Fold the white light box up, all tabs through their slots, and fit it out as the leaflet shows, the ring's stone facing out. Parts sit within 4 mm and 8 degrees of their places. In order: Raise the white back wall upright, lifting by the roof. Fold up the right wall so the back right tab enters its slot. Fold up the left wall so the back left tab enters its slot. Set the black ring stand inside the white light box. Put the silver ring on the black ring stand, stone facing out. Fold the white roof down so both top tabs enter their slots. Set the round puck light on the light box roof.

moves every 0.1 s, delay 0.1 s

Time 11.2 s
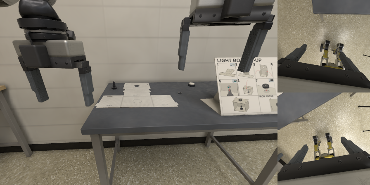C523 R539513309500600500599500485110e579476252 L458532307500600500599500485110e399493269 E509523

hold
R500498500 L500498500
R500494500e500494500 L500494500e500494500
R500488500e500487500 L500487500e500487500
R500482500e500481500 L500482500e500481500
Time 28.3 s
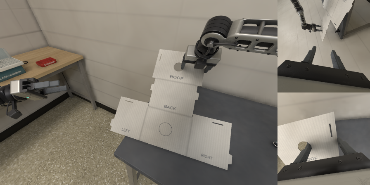C540 R562563366518581556595500469087e611518292 L427567337596500530483581556050e388557251 E483540

R492500503500498500500 L502500502 B500500491
R491500503 L502500502 B500500489
R490500504500498500500 L502500502500501500500 B500500487
R489500504500498500500 L503500502 B500500486
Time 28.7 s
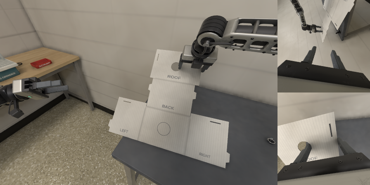C540 R559563367517581556596500471087e608517294 L428567338596500529483581556050e389557253 E483540

R487500505500497500500 L503500502 B500500485
R486500505500497500500 L503500501 B500500484
R484500505500497500500 L503500501500501500500 B500500483
R483500505500497500500 L503500501 B500500481
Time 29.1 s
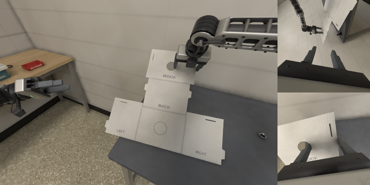C540 R553563369515581557597500475087e605515298 L429566339596500528484581557050e390557254 E483540

R482500506500496500500 L502500502 B500500480
R481500505500496500500 L502500501 B500500480
R480499506500496500500 L501500501 B500500479
R478499506500496500500 L501500501 B500500478
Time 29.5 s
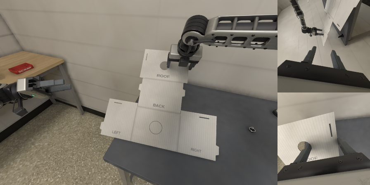C540 R545563371512581557598500480087e600513302 L430566339596500527484581557050e391557255 E483540

R477500505500496500500 L502500501500501500500 B500500477
R477500505500495501500 B500500477
R476500505500495501500e484495509 L501500501 B500500477
R475500505500495500500e482493509 B500500476
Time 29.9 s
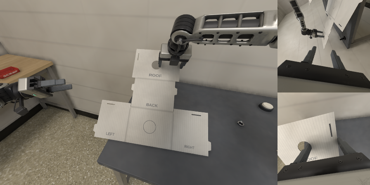C540 R535563374508581558599500487087e593512306 L431567340597500526485581557050e391557256 E483540

R474500505501495500500 L501500500 B500500476
R475500504500495500500 L501500500 B500500475
R474500503500496500500 B500500475
R473500503500495500500 L501500501 B500500475
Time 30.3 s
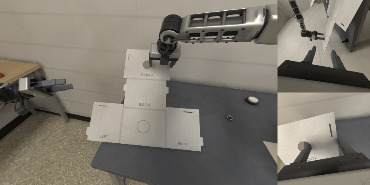C540 R524563376504581559600500494087e585510310 L431566340597500526485581557050e391557256 E483540

R473500503500495500500 B500500476
R473500502500495500500 L500500500 B500500476
R472499502500495501500 B500500475
R473499501500495501500 B500500475
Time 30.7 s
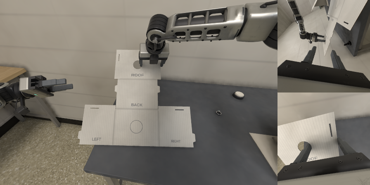C540 R512563377500581559600500501087e577510313 L431566340597500526485581557050e391557256 E483540

R474500501500495500500 B500500476
R473500500500495500500 L499500500 B500500477
R473500500500495500500 L498500499 B500500478
R474500499500495500500 B500500478
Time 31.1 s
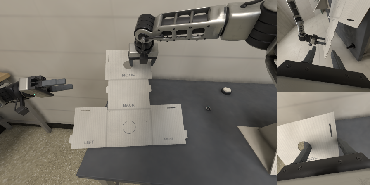C540 R500563377495581558600500508087e568510315 L431566340597500526485581557050e391557256 E483540

R475500499501495500500 L499500499 B500500479
R476500499501496501500 B500500479
R477500498500496500500 L499500499 B500500480
R478500497500496500500 L498500499500499500500 B500500481
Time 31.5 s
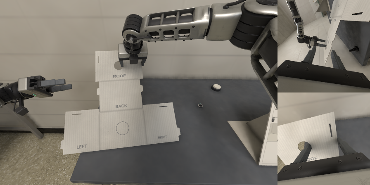C540 R490563376491581558599500515087e561511317 L430566339597500526485581557050e391557256 E483540

R478500497500496500500 L498500499 B500500483
R479500497500496500500 L498500499 B500500484
R480500498500496500500e485499500 L498500499 B500500484
R482500498500497501500e486499500 L497500499 B500500485
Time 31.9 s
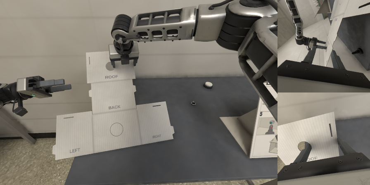C540 R480563375488581558598500521087e554511317 L430566339596500527484581557050e390557255 E483540

R483499497500497500500e487498499 L498500498500499500500 B500500487
R484499497500497500500e488501500 L497500498 B500500489
R485499497500497500500e489501500 L497500498 B500500490
R488500498500498500500 L498500499 B500500491
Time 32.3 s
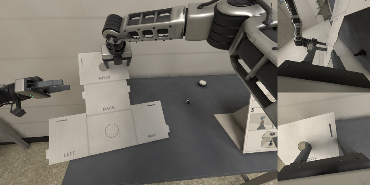C540 R473563374485581557597500525087e548511317 L429566338596500528484581557050e389557253 E483540

R489501497500498500500 L498500499500499500500 B500500492
R490500497500498501500 L497500499 B500500493
R491500498500498500500 L497500498 B500500495
R493500499 L497500498 B500500497
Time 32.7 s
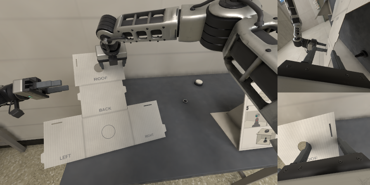C540 R468563373483581557596500528087e545512317 L428567338596500529483581556050e389557252 E483540

R494500499500499500500 L497500498500499500500
R495500499 L497500498
R497500499 L498500498
R498500499 L499500499
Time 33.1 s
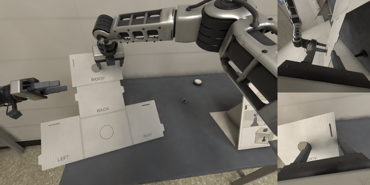C540 R466564372483581556596500530087e543512317 L426567337596500530483581556050e388557250 E483540

hold
L499499500
hold
L500500500
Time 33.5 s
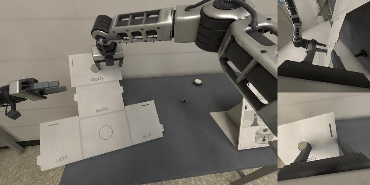C540 R466564372483581556596500530087e543512317 L426566337596500529483581556050e388557250 E483540

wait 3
R499500500 L499501500
R498500500 L499503501500499500500
R496500499500499500500 L501513504e508512503
R495500499 L504522508500499500500e515519509
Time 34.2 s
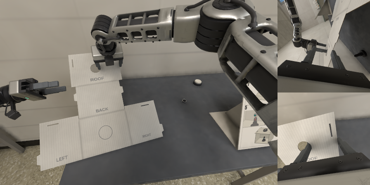C540 R465564372483581556596500530087e542512317 L426568337595500530482581556050e389559251 E483540

R496500499500499500500 L511524511e518519511
R497500499 L517518512e517515511
L522510510e513512508
L523504508e510510504
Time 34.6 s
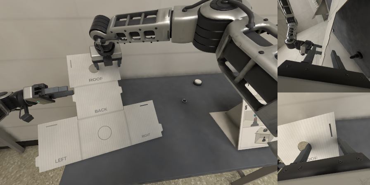C540 R464564371482581556595500531087e541512317 L431576342595500531482581556050e396566256 E483540

L519500506e507508502
L513500505e506505502
L507500503
hold
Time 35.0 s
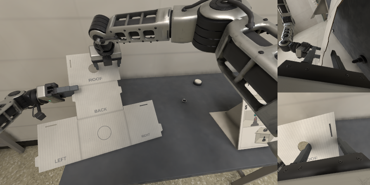C540 R464563371482581556595500531087e541512317 L438577344595500531482581556050e399568257 E483540

hold
L499500500499500500460
L500500500499500500460
L500500500500500500462
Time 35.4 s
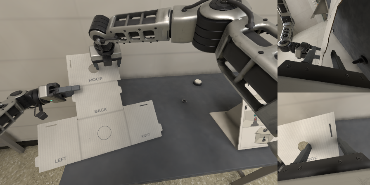C540 R464564371482581556595500531087e541512317 L439577344595500531482581555023e399568257 E483540

hold
hold
hold
hold
hold
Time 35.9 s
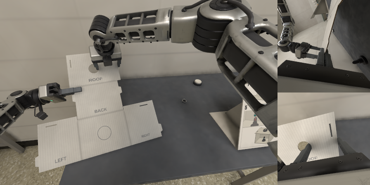C540 R464564371482581556595500531087e541512317 L439577344595500531482581556001e399568257 E483540

R500500500500500500513
hold
hold
hold
R501498499
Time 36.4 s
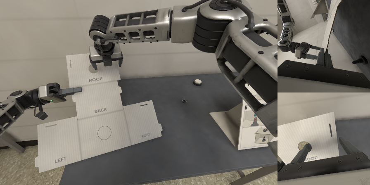C540 R464564371482581556595500531100e541512317 L439577344595500531482581556001e399568257 E483540

R502494496
R509492492498499501500
R519495490495498503500
R534505492492498505500
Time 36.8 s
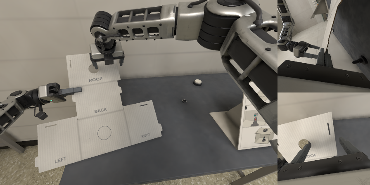C540 R468561369480582553595503532100e548510317 L439577344595500531482581555001e399568257 E483540

R548517495488497507500
R556525496485496509500
R559527496484495510500
R556528490484495510500 L500500499502500501500e502505498
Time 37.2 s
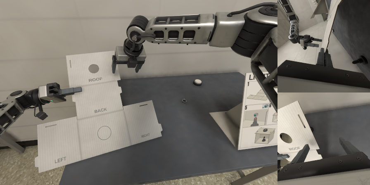C540 R490570367466588535591521535100e574518317 L439577344595500531482581555001e399568257 E483540

R551529482483495510500 L500500499505500502500e504507498
R544530473482495511460 L501500499507500502500
R538532463482495511460 L501500498509500502500
R533533455481494512460 L501500497509500503500
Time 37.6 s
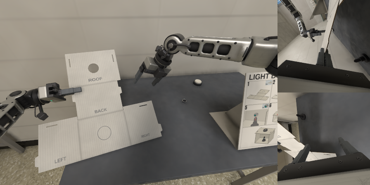C540 R510583356451587509583544533064e595530308 L439577344595500531480575563001e400571256 E483540

R530533450480494512476e534520473 L501500497510500503500
R526534453482495510500e526517476 L501501497510500503500
R519535459486496508500e519513481 L501501496511500504500
R510536469490497506500 L501501495511500504500
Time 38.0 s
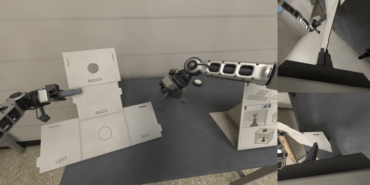C540 R522598336438577484573564525040e607537298 L439577342595500531477564573001e399572254 E483540

R501536480495498503500 L501501495510500503500
R493530487 L501499495508500503500
R487519490 L502498495507500503500
R485507492 L502499495507500502500
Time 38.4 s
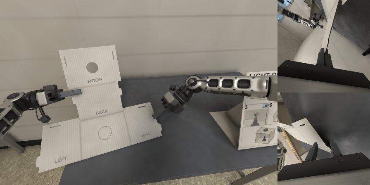C540 R519610329436574479571567523040e607542298 L440576340595500531474553580001e398573252 E483540

R488499493 L501501495508500502500
R493493495 L501503495508500503500
R497489496 L502505494509500503500
R498486497500500500490 L503507493510500503500
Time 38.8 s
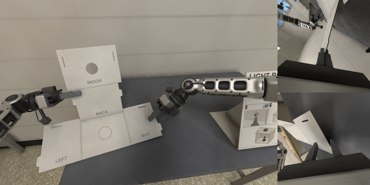C540 R516607327437575479571567524040e606541299 L441577338595500531472543586001e398575249 E483540

R498484497 L503507492511500504500
R496484497500500500482 L503507491511500504500
R493484498 L503507490512500504500
R489484498499500500490 L503507490512500504500e498503489
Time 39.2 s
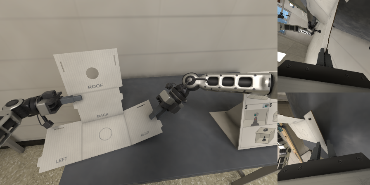C540 R514601325437575480571567523021e607539298 L442580334595500531470526592001e398578245 E483540

R487484499 L503507490512500504500
R485485499501500498500 L504508489512500504500
R483487499502500494500 L504508488512500504500
R481488499503500491500 L503507489511500504500
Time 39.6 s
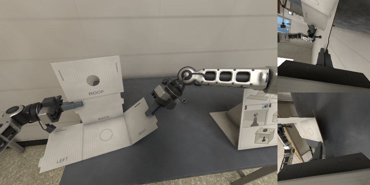C540 R508595325440577480574563524011e603537302 L443584329595500531469508595001e397581240 E483540

R481489498504500488500 L502506492508500503500
R481489496505500484500 L502505496504500502500
R481490495506500481500e463475523 L501503498502500501500
R481491495506500481500e460473521 L500503500
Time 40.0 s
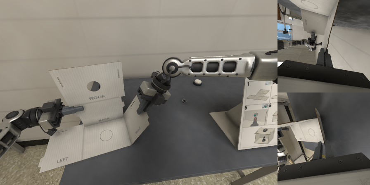C540 R500590323459590486586543528011e591529311 L444586327595500531469499595001e397582238 E483540

R482493495506500481500e457474518
R484495495505500484500
R487497496504500488500
R493498498502500493500 L500502500
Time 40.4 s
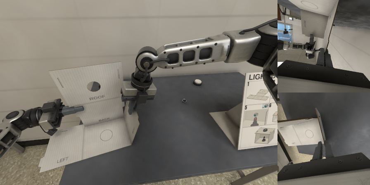C540 R493588321482598494593520531011e574520317 L444586327595499531469499595001e398582238 E483540

R497499500501500497500
hold
hold
hold
R498500499500500499500
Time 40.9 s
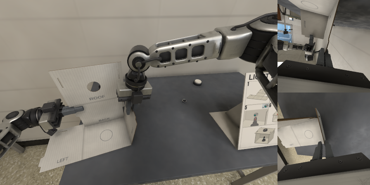C540 R492587321484599495594517531011e571519317 L444586327595499531469499595001e397582238 E483540

R496500499501500497500
R496500499501500496500
R496500499501500496500
R496500499501500496500
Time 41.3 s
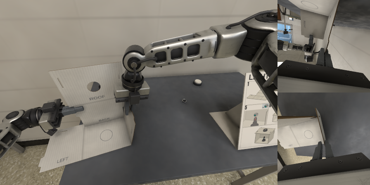C540 R491587320489599496594511531011e567518318 L444586327595499531469499595001e398582238 E483540

R496500499502500496500
R496499499502500496500
R495499499501500496500
R495500499501500496500
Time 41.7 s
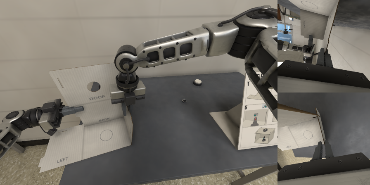C540 R489587320495600498595505531011e562516319 L444586327595499531469499595001e398582238 E483540

R496500499501500496500
R496500499501500496500
R496500499501500496500
hold
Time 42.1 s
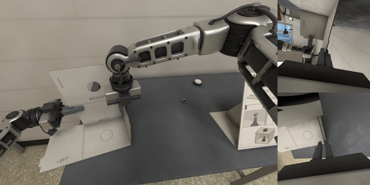C540 R487587319501600500595499531011e556515319 L444586327595499531469499595001e398582238 E483540

hold
R500501500
hold
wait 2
R502501501500500501489
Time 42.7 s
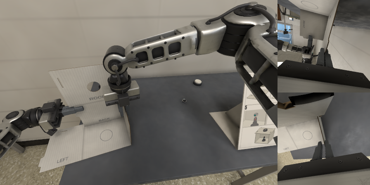C540 R487587319502600500595498531011e556515319 L444586327595499531469499595001e397582238 E483540

R503501501500500502500
hold
hold
hold
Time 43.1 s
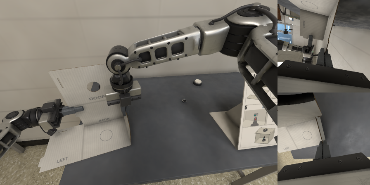C540 R488587319500600500595500531001e558515319 L444586327595499531469499595001e398582238 E483540

hold
hold
L500500500500500500500
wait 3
L500500500500500500529
L500501501
hold
hold
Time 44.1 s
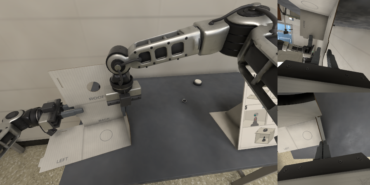C540 R488587319500600500595500531001e558515319 L444586327595500531469499595030e398582238 E483540

L497500499
L489499496
L479499492502500502500
L469499487507502506500
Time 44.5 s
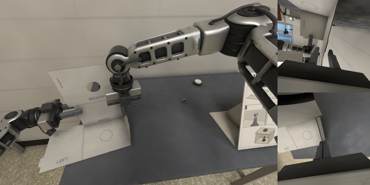C540 R488587319500600500595500531001e558515319 L441586325595500531469499595030e396581236 E483540

R501500500 L463499483515506512510
R501500499502500501500 L461498479527511520500
R502498497504500501500 L462500475535515526500
R502497494506500502500 L464504474539517530500
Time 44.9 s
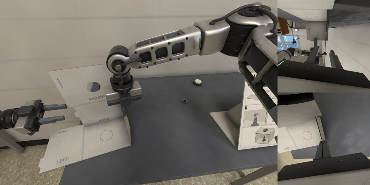C540 R488587319499600502595500531001e559514318 L425585317597514522484465592040e390575235 E483540

R502497492508500502500 L465509475541517531500
R503496491508500502500 L468515475542517531500e484486477
R503497491508500502500 L472522475540517530500e485489469
R503497491508500503500 L479529478534515526500
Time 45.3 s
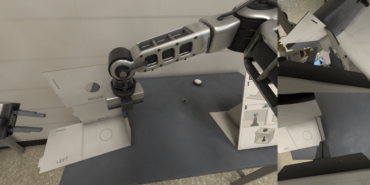C540 R489585315496599512595500531001e561511317 L411590306587547518531422554040e384569226 E483540

R502498492508500503500 L488533482526511520500
R502498493507500502500 L498536488517507512500
R502499494505500501500 L506534493509504506500
R501500497 L513525498
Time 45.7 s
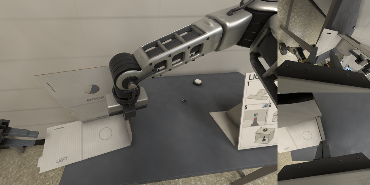C540 R490584312492597524595500531001e561508316 L407605299575561524558421520040e383571215 E483540

L516514501
R500501501 L516504503
R499501502498500499500 L512496502
R498502505495500499500 L507491501
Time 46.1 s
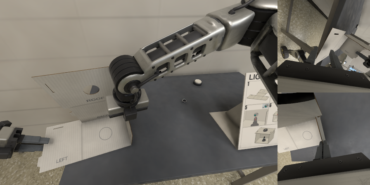C540 R491584312492597524595500531001e561509316 L413609300575561525558421519040e385573215 E483540

R497503507494499499500 L504488500500500500490
R497504508493500498500 L503486500
R497504508493500498500 L505485501500500500490
R497504508493500498500 L507484503
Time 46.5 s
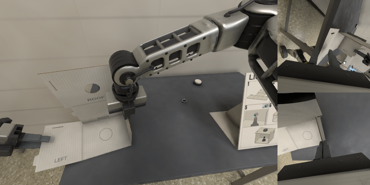C540 R489585315496599514595500531001e561511317 L415604300575562525559421519020e384571215 E483540

R497504508494500498500 L509484504499500502490
R497504508494500498500 L510485506499500504500
R498504508494500499500 L512487507498500507500
R498504506496500499500 L515487507496500512500
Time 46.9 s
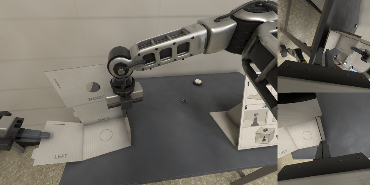C540 R488586318499600503595500531001e559515318 L419598302572565524562424520010e383569218 E483540

R499503504498500499500e496499500 L517486507495500516500
L517486506494500519500
L518488506493500520500
L519489506493500520500
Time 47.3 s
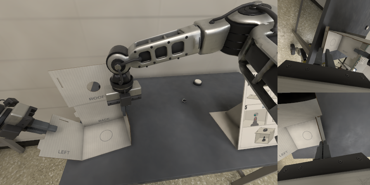C540 R488587319500600500595500531001e558514319 L426592305553583518579444526010e383566230 E483540

L519491506494500520500
L518492506494500519500
L517494506495500517500e511485536
L513496505496500513500e507481528
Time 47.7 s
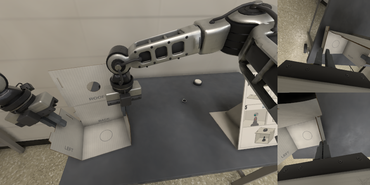C540 R488587319500600500595500531001e558514318 L434588307527596509591472530010e387562246 E483540

L508498503497500509500e504484518
L504499501e502492509
hold
hold
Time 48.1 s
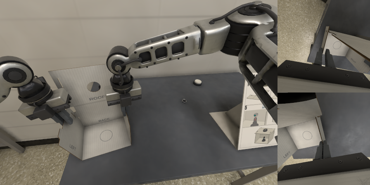C540 R488587319500600500595500531001e558514318 L438587308516599505594484531010e388558251 E483540

hold
L501500501500500501500
L502500501499500502500e501495504
L504500501499500503500e501492506
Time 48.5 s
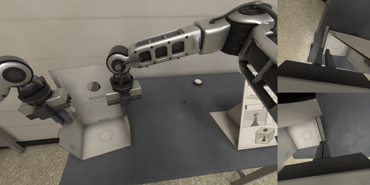C540 R488587319500600500595500531001e558514319 L438587308515599505594484531010e389557252 E483540

L504500501499501504500e502491508
L504500502499501504500e503492509
L504499502499500504500e503492508
L504500502499500504500e504491509
